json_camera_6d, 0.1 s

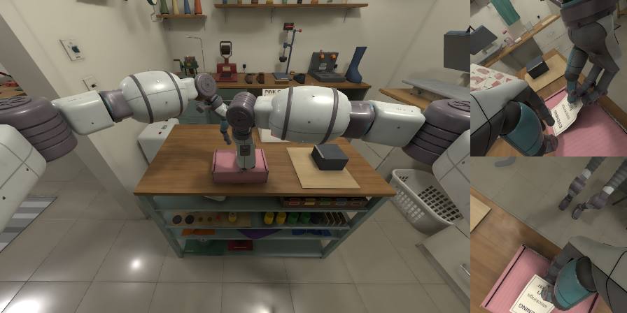R 45 5 656, 0 9 100, 2 100 -9, 0, tips 22 49 153, 29 65 153, 6 64 154. L -7 -70 705, -1 77 64, -100 1 -2, 18, tips 22 -39 153, 30 -77 155, 6 -77 154. Base. Head 0 40. Camera 1364, 0 -77 -64
{"right": {"position": [0.045, 0.005, 0.656], "rotation": [1.000, -0.020, 0.003, 0.020, 0.996, -0.086], "gripper": 0.000, "thumb": [0.022, 0.049, 0.153], "index": [0.029, 0.065, 0.153], "middle": [0.006, 0.064, 0.154]}, "left": {"position": [-0.007, -0.070, 0.705], "rotation": [0.023, 0.641, -0.768, -1.000, 0.008, -0.023], "gripper": 0.018, "thumb": [0.022, -0.039, 0.153], "index": [0.030, -0.077, 0.155], "middle": [0.006, -0.077, 0.154]}, "base": [0.000, 0.000, 0.000], "head": [0.000, 0.699]}

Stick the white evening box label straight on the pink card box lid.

{"right": {"position": [0.043, 0.015, 0.657], "rotation": [1.000, -0.020, 0.004, 0.021, 0.996, -0.089], "gripper": 0.000, "thumb": [0.022, 0.061, 0.149], "index": [0.029, 0.060, 0.152], "middle": [0.006, 0.059, 0.151]}, "left": {"position": [-0.008, -0.070, 0.706], "rotation": [0.023, 0.641, -0.767, -1.000, 0.012, -0.020], "gripper": 0.018, "thumb": [0.022, -0.038, 0.153], "index": [0.030, -0.077, 0.155], "middle": [0.006, -0.078, 0.154]}, "base": [0.000, 0.000, 0.000], "head": [0.000, 0.699]}
